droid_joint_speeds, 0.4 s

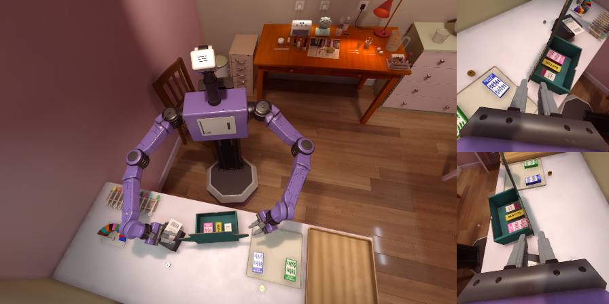R joints 80 41 96 51 103 87 -104, 663 -243 977, 12 70 -71, 98 -18 -1, 24. L joints 70 44 109 76 87 72 -67, 638 155 977, 22 -65 -73, -94 -35 3, 24. Torso joints 776. Base. Camera 830 133 2028, -52 -7 -85, 2 100 -10

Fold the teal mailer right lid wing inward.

[0.01, -0.02, -0.01, -0.03, 0.00, 0.03, -0.04, 0.75, 0.04, -0.11, 0.00, -0.24, 0.09, 0.13, -0.35, 0.74, 0.000, 0.000, 0.000, 0.000]
